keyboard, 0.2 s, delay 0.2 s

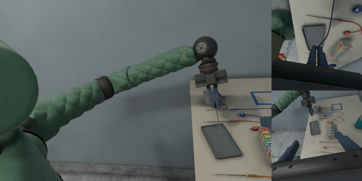R 283 312 384, -4 59 81, 100 -1 5, 110. L 233 498 732, 8 88 -47, 97 -17 -16, 5. Camera 608, -6 48 87, 99 12 0

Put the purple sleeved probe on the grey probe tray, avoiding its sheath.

L> a2 f15 s9 k6 q4 j4
